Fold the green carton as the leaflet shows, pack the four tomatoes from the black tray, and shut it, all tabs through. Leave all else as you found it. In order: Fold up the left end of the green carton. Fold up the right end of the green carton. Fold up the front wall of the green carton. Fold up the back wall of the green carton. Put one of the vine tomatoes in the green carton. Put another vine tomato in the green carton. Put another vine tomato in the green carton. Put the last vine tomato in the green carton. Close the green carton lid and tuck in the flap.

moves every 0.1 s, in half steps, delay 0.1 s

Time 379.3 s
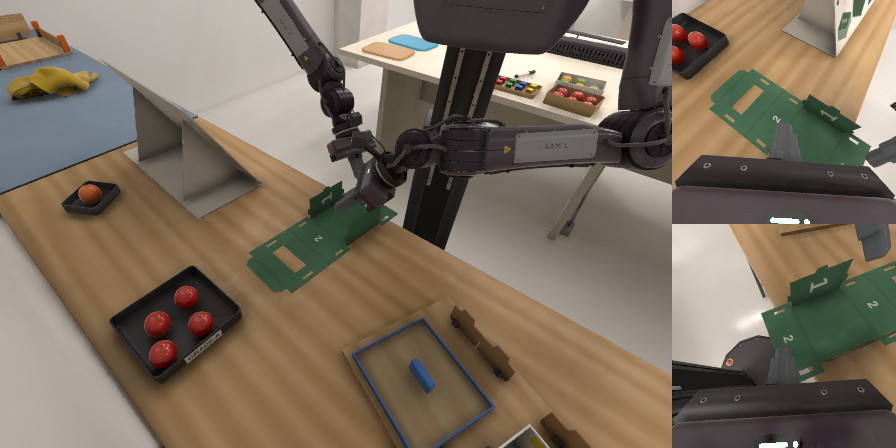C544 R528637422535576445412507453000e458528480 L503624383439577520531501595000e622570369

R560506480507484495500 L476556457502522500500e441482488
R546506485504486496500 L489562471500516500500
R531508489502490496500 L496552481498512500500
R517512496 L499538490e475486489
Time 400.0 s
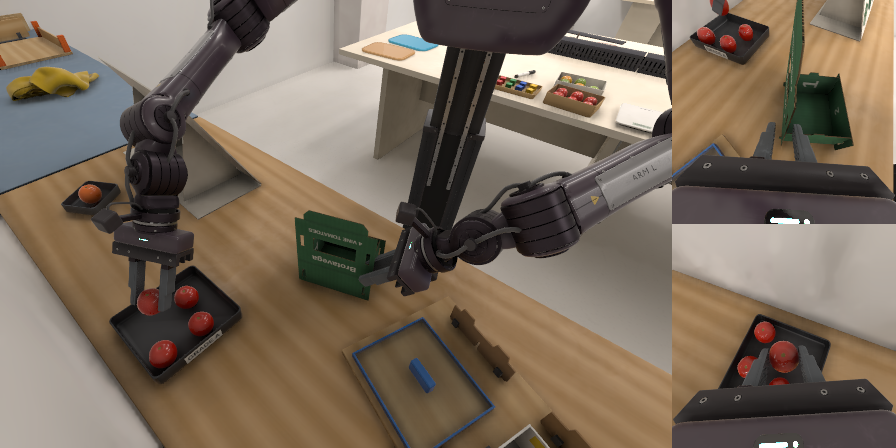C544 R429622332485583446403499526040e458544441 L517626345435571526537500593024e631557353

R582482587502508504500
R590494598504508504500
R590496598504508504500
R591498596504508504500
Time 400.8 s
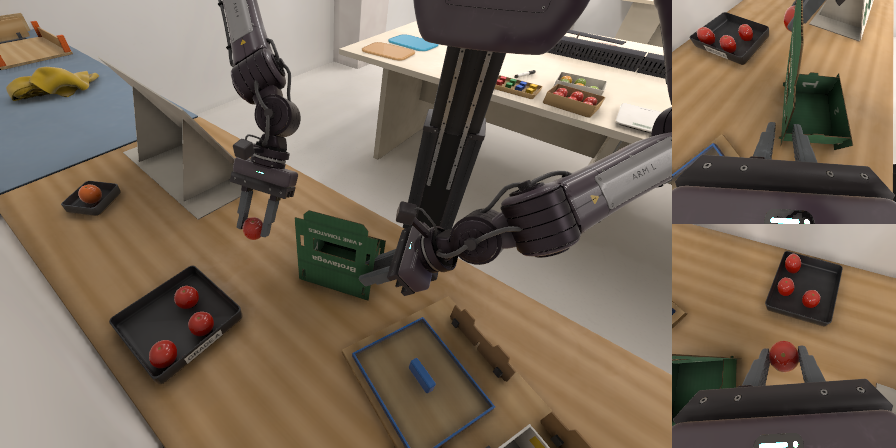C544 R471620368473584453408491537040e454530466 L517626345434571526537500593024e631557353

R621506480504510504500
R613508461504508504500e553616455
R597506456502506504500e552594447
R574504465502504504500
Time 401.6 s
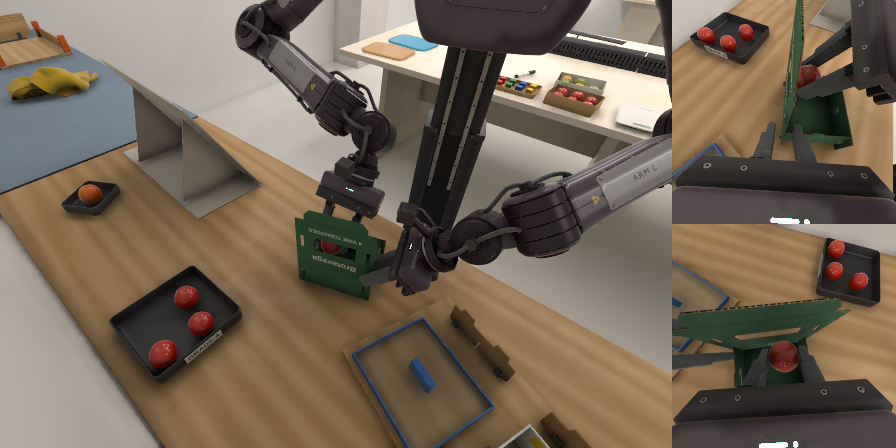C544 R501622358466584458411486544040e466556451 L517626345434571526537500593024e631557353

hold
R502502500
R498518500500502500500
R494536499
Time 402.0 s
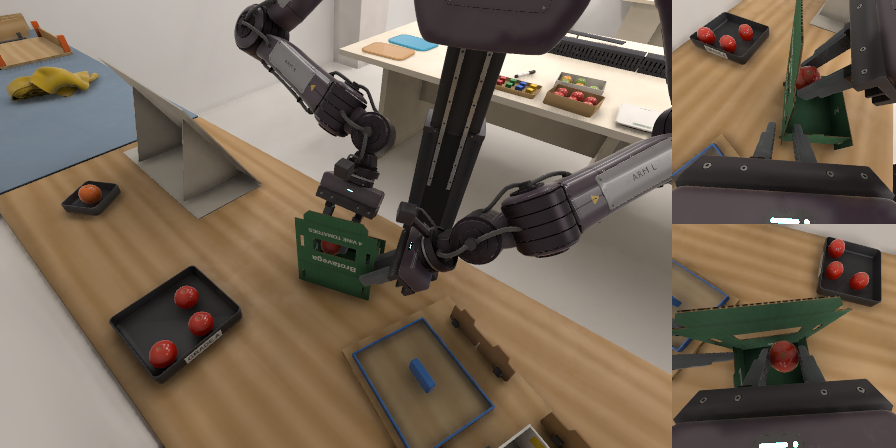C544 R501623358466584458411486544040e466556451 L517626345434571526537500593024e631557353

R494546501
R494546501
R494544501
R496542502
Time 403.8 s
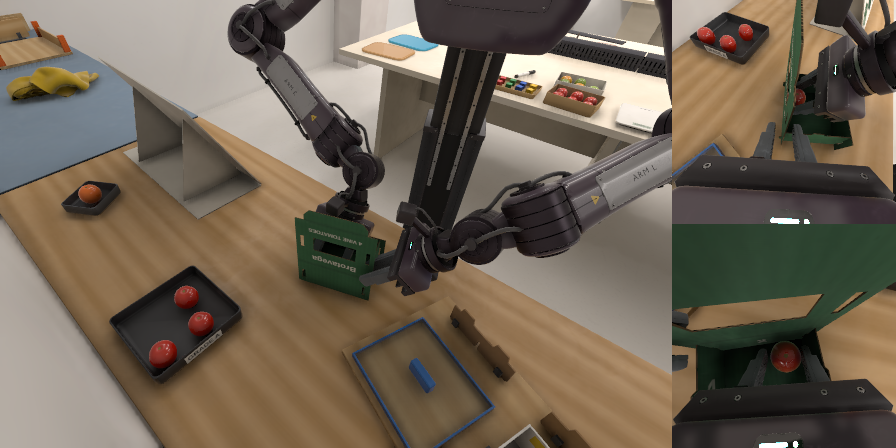C544 R499641358466584458411486544047e465555443 L517626345434571526537500593024e631557353

R504500500
hold
hold
hold
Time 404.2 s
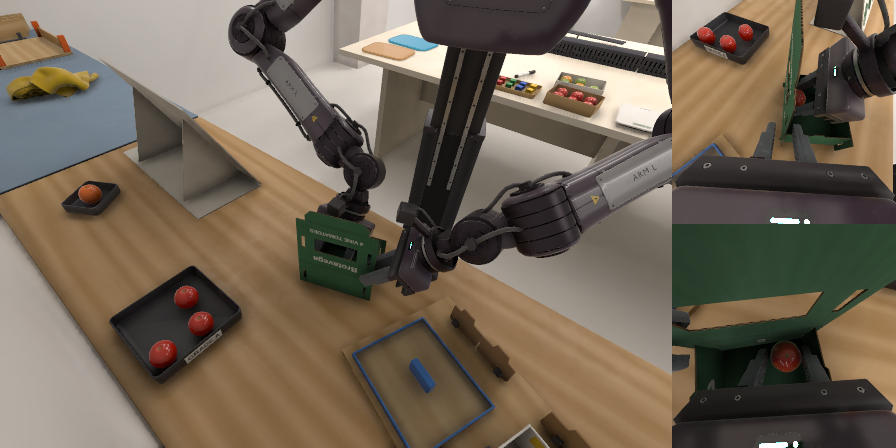C544 R499641357466584458411486544047e465555443 L517626345434571526537500593024e631557353

hold
hold
hold
hold
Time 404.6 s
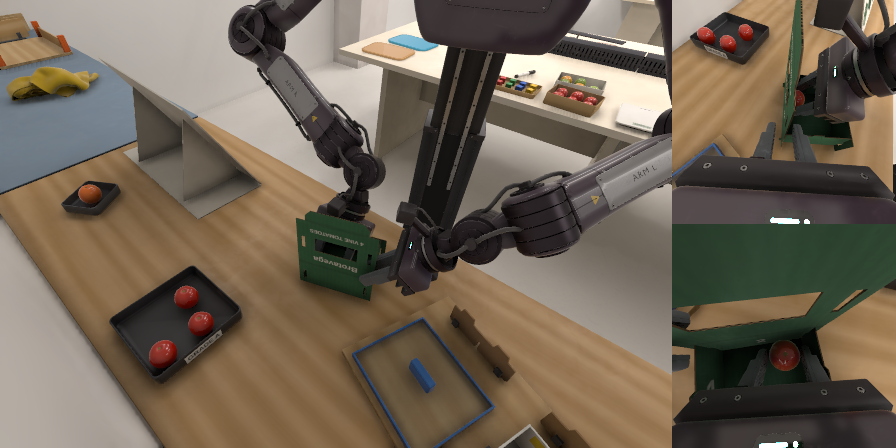C544 R499641357466584458411486544047e465555443 L517626345434571526537500593024e631557353

hold
hold
hold
R504476502
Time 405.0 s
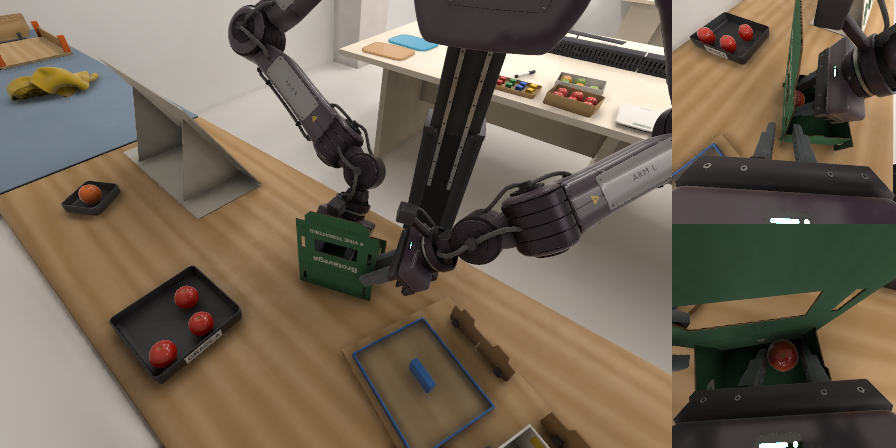C544 R499641357466584458411486544047e465555443 L517626345434571526537500593024e631557353

R508452501
R514430501
R512418505
R493422511498498502500
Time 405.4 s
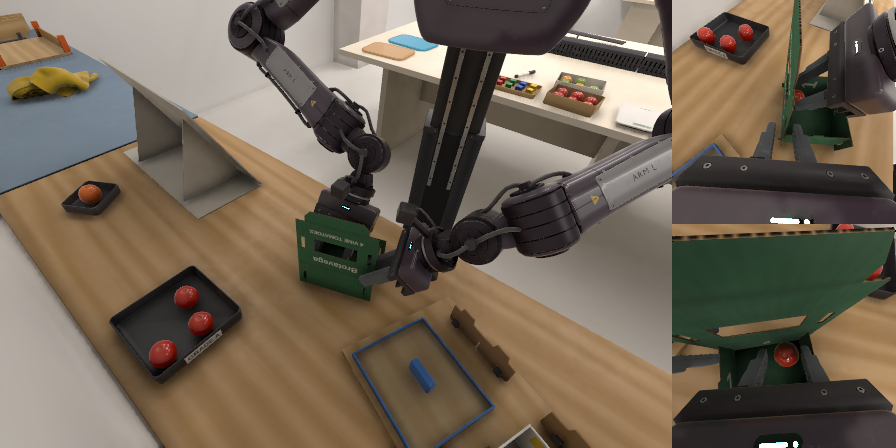C544 R501627358466584458411487544047e465555448 L517626345434571526537500593024e631557353

R468434519496498500500e500494560
R439458530494498497500e483466569
R415482540494496497500e460428560
R402494532492496497500e453406545
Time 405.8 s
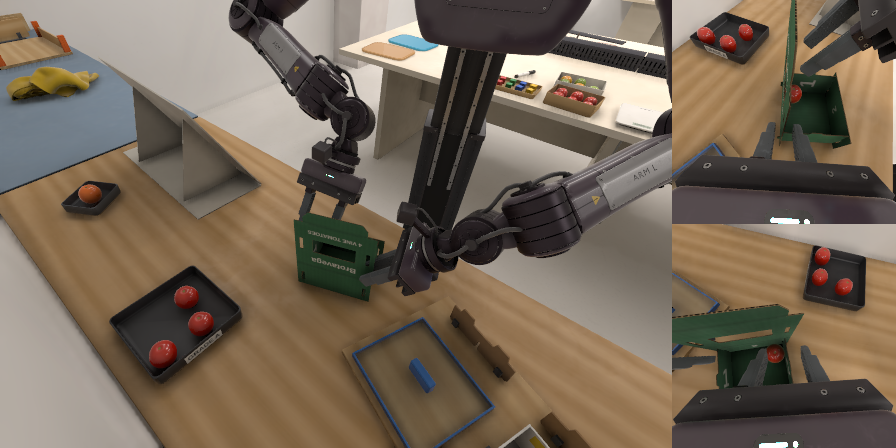C544 R488617364468583454410489543047e460545462 L517626345434571526537500593024e631557353

R399500520490496497500
R399506502490496497500
R403512488492496497500
R406518474492496497500
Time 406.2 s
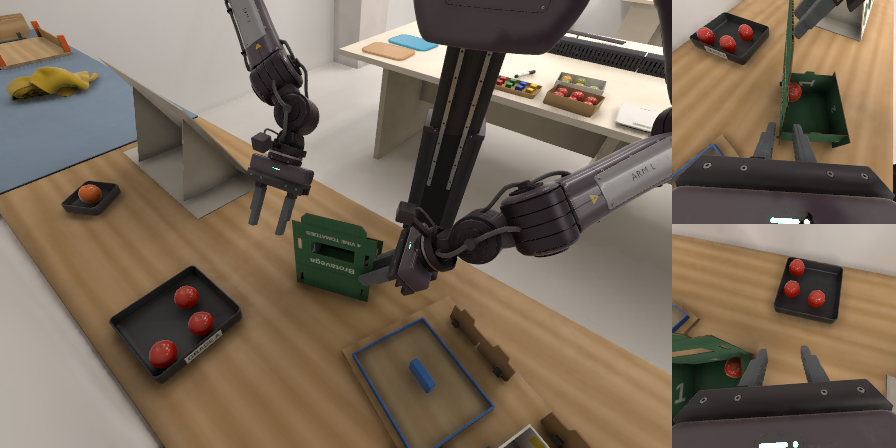C544 R465619365472580448409495540047e454529466 L517626345435571526537500593024e631557353

R407520464492496499500
R411520463492496499500
R417520465492496497500
R434516473494496497500
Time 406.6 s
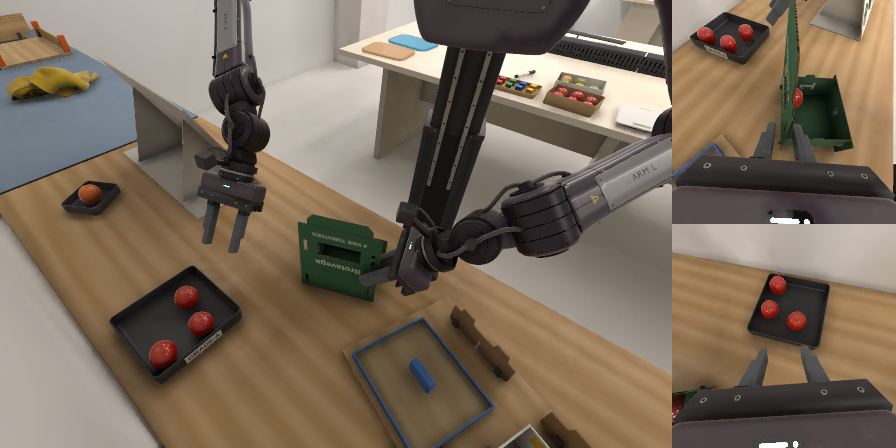C544 R447623357475578443408498538047e454531465 L517626345435571526537500593024e631557353

R456510481496498500500
R479502492
R496498498498500500500
hold
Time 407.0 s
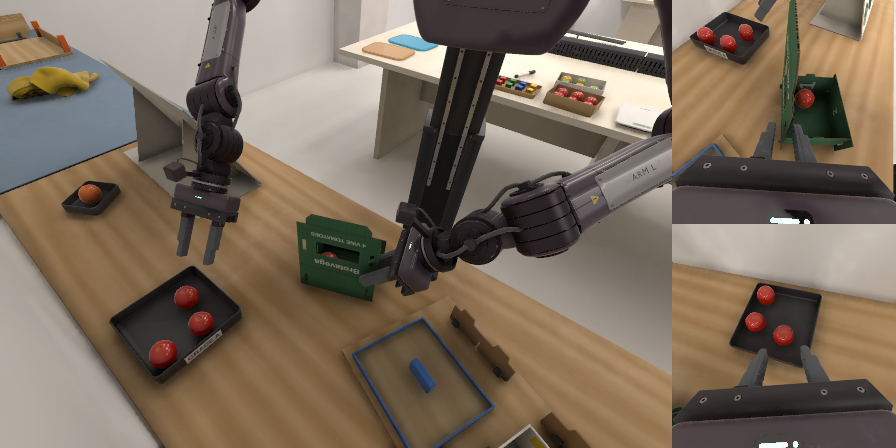C544 R438625353477577440407500537047e455535463 L517626345435571526537500593024e631557353

hold
hold
hold
hold
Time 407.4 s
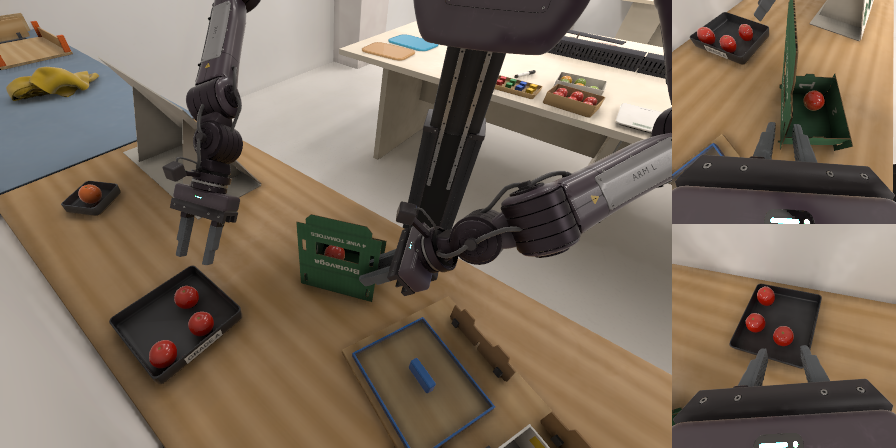C544 R438625353477576440407500537047e455535463 L517626345435571526537500593024e631557353

R504498502
hold
hold
hold
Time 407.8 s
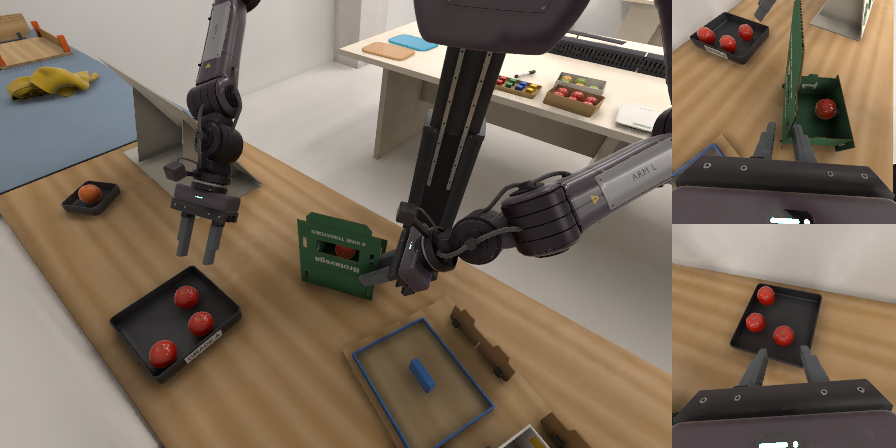C544 R438626354477576440407500537047e455535463 L517626345434571526537500593024e631557353

hold
hold
hold
hold
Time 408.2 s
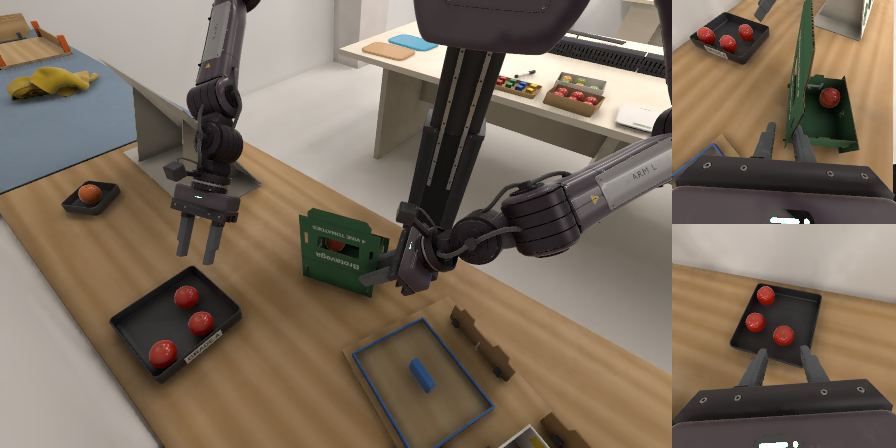C544 R438626354477576440407500537047e455535463 L517626345435571526537500593024e631557353

hold
hold
hold
hold
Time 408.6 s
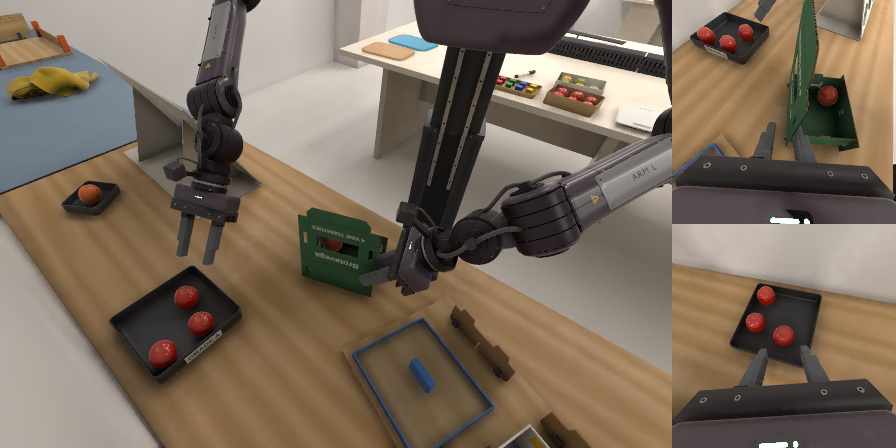C544 R438626354477576440407500537047e455535463 L517626345435571526537500593024e631557353

hold
hold
hold
R497516486500500500508
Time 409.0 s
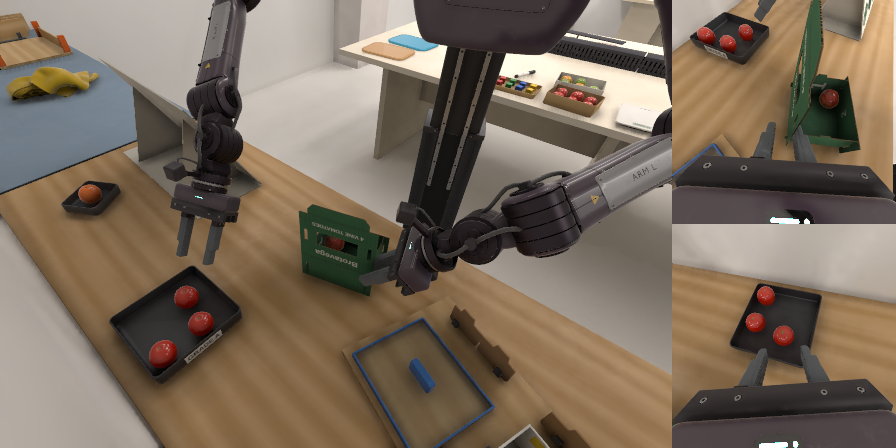C544 R438626354477576440407500537047e455535463 L517626345435571526537500593024e631557353

R491534471
R491538467
R491534471
R493530475
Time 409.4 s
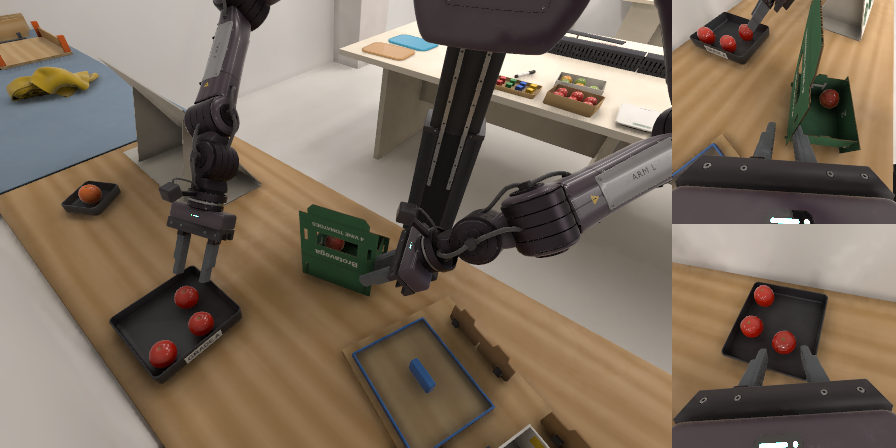C544 R436633347477577440407500537049e457542458 L517626345435571526537500593024e631557353

R492528479
R494526481
R496522481
R499510490
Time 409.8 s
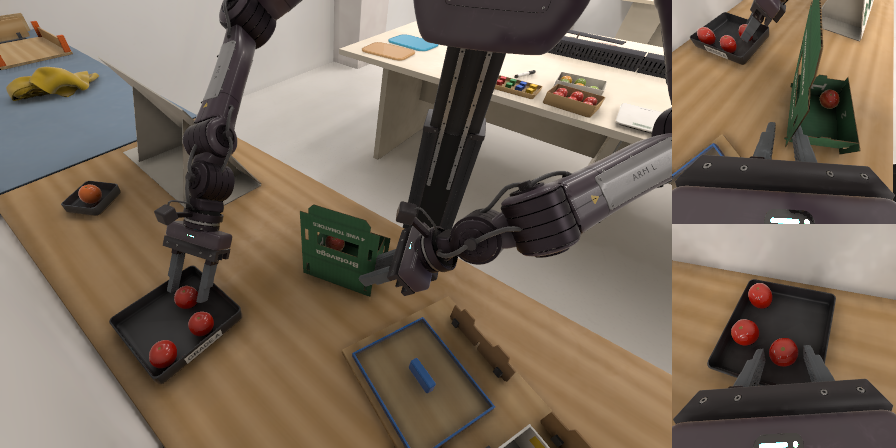C544 R434640342477577440407500537055e461550450 L517626345435571526537500593024e631557353

R500500498
hold
hold
hold
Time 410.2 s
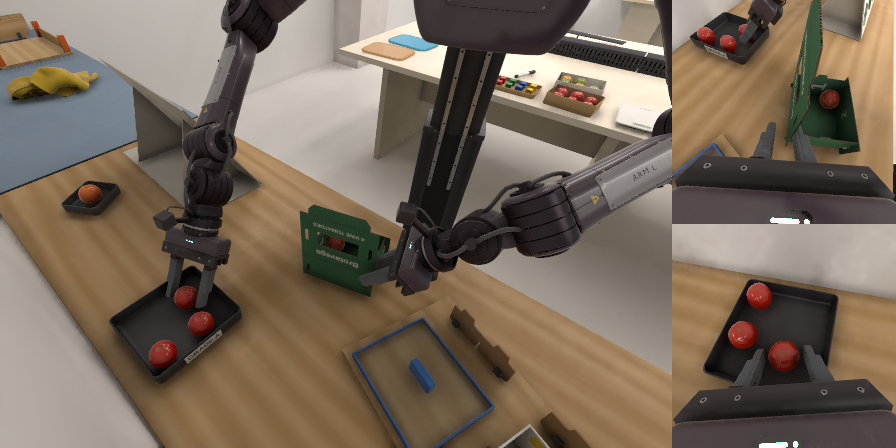C544 R434641341477576440407500537055e461550449 L517626345435571526537500593024e631557353

hold
R502498502500500500497
hold
hold
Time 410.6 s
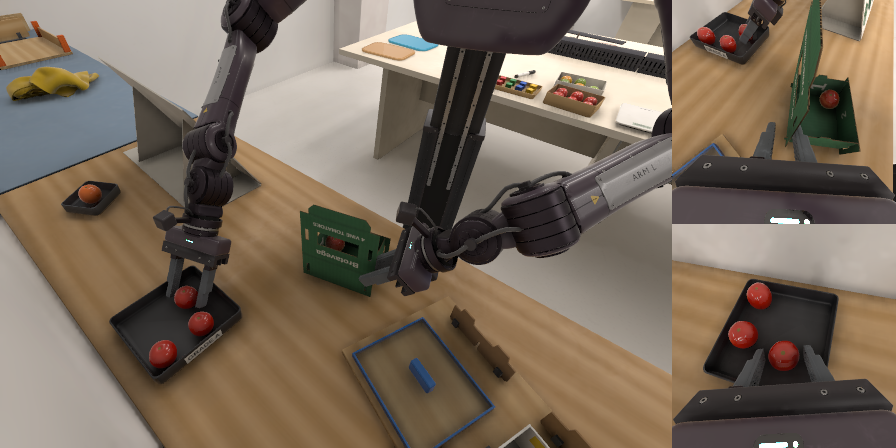C544 R434641341477577440407500537055e461550449 L517626345435571526537500593024e631557353

R502498502500500502496
hold
R504498500500500500497
hold
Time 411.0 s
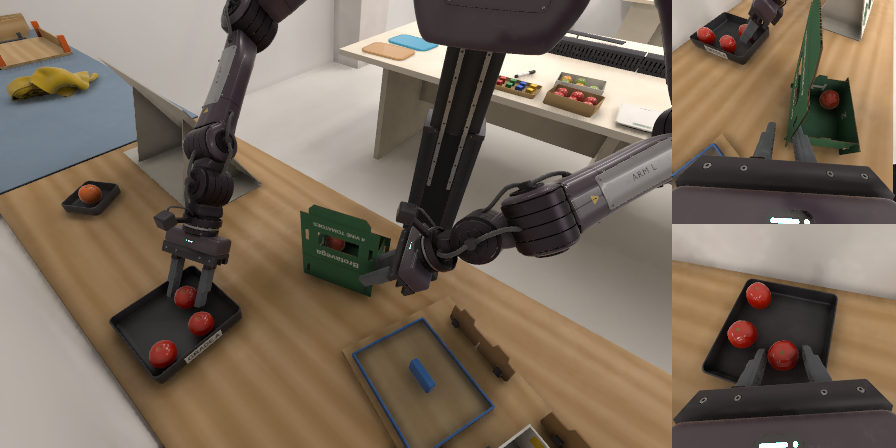C544 R434641341476576440407500537048e461550449 L517626345435571526537500593024e631557353

R502496500500500500497
hold
R502496502500500500497
hold
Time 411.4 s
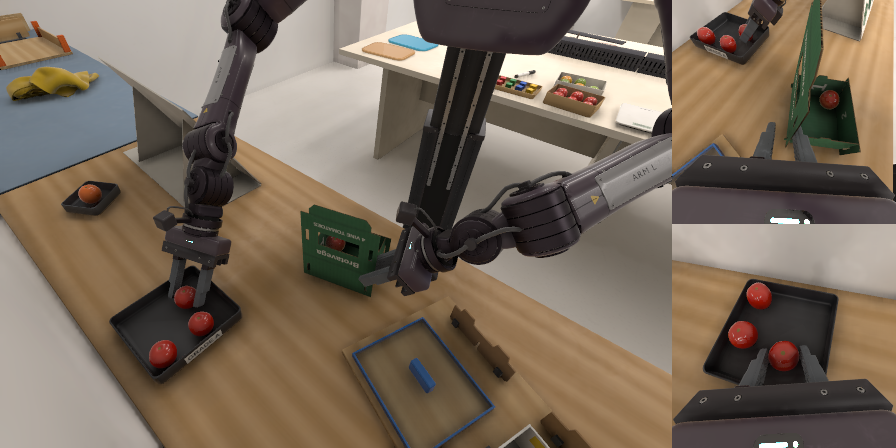C544 R434641341477577440407500537042e461550449 L517626345435571526537500593024e631557353

R502498502500500500497
hold
hold
hold
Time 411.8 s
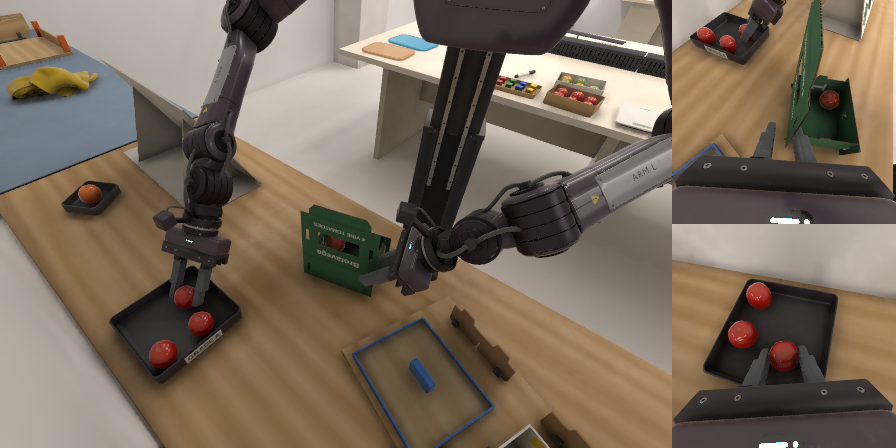C544 R434641341477577440407500537040e461550449 L517626345434571526537500593024e631557353

hold
R502484500
R502468500
R502446502
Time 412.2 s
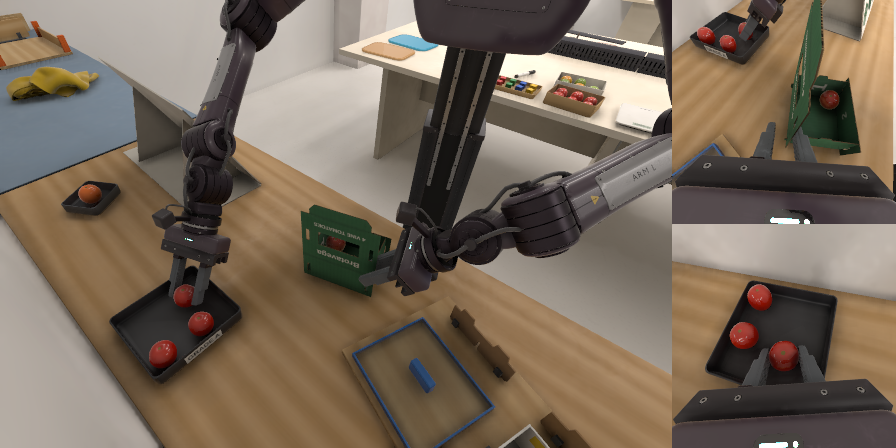C544 R434639341477577440407500537040e461549450 L517626345435571526537500593024e631557353

R506432505
R518426516
R537430534502498498500
R562454559502496496500
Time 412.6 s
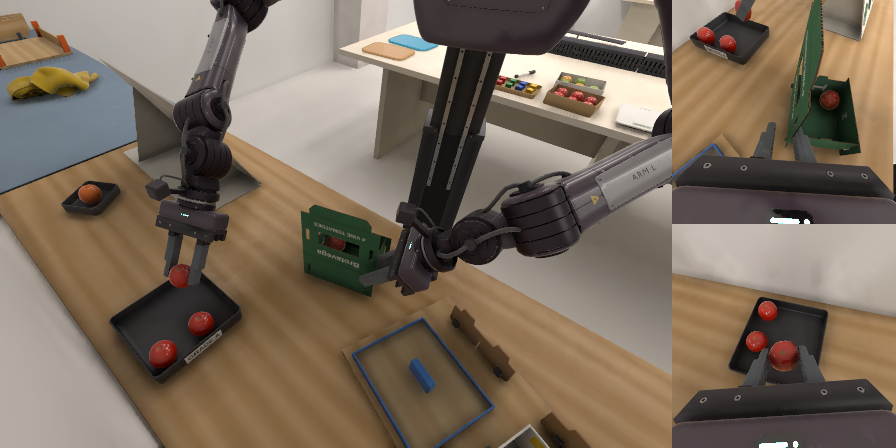C544 R436624344477577440407500536040e457542455 L517626345435571526537500593024e631557353

R584482579503496494500
R595496588503496492500
R598496586503496492500
R603496577503494492500
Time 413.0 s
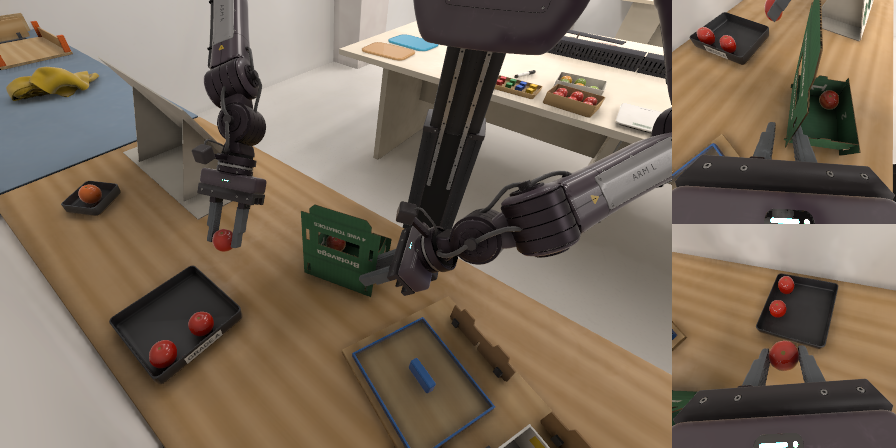C544 R457620363483579442406504533040e452524467 L517626345434571526537500593024e631557353

R610498562505494492500
R617500534505494492500
R624504507503494492500
R623506479503496492500
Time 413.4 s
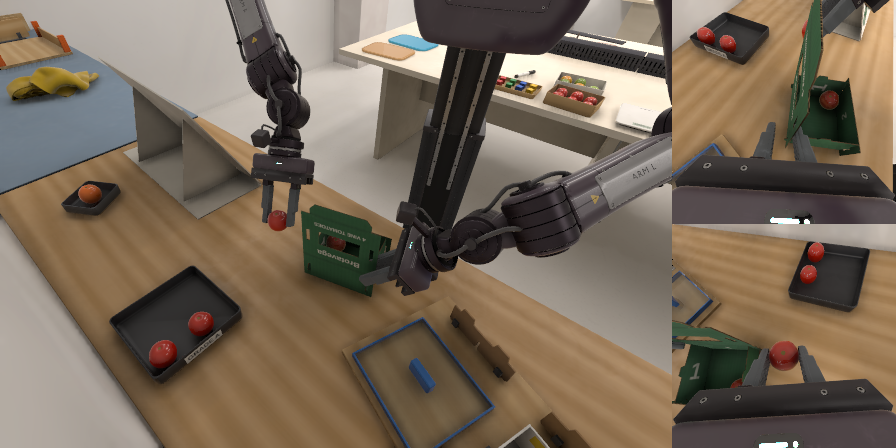C544 R483620371490582443405509529040e453525469 L517626345434571526537500593024e631557353

R617506456505496494500
R604504448503494494500
R589504453503496494500
R568502465502498496500
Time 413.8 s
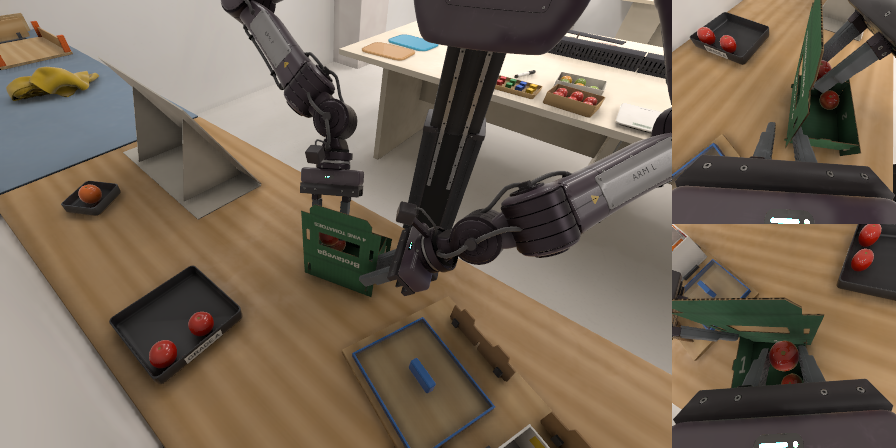C544 R505622361496584445404513527040e461547462 L517626345435571526537500593024e631557353

R549500477500498498500
R525500491500498498500
R508500499
R502498500
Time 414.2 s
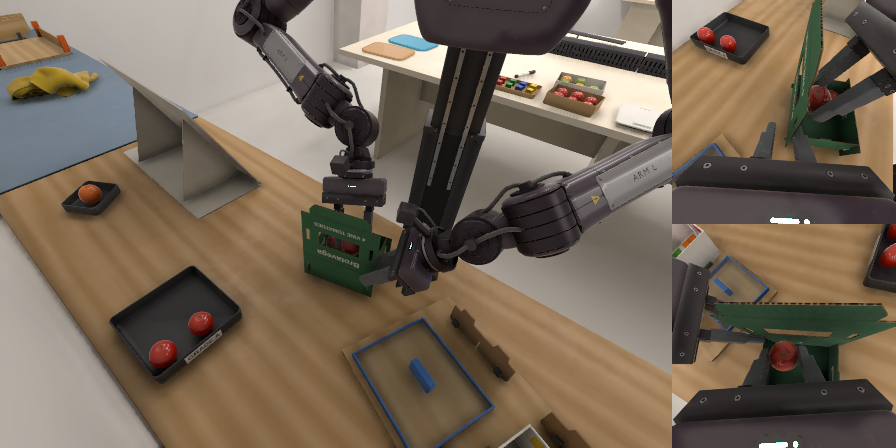C544 R512622357497584446404514526040e465553459 L517626345434571526537500593024e631557353

hold
R502502500 L504498502
R504518500 L509498509500508502500
R506536499500502500500 L514498516500514502500
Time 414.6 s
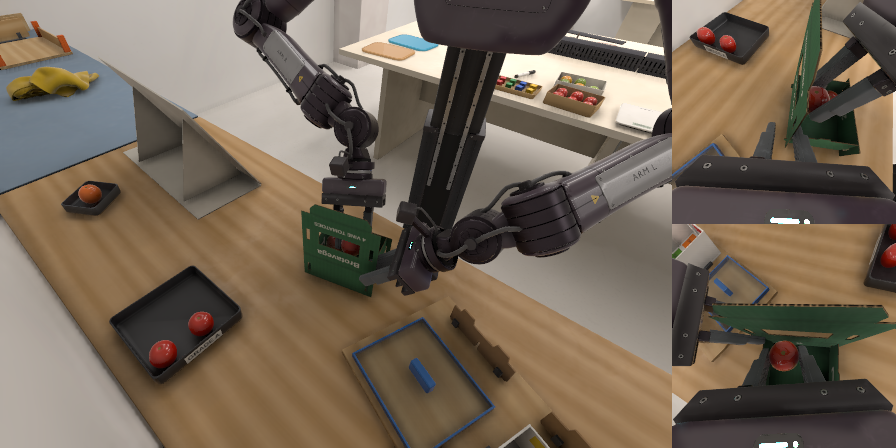C544 R512624357498584446404514526040e465553459 L518626346435571527539500592024e631557353

R508544497 L511498511500510500500
R507544495
R507544495
R506542497
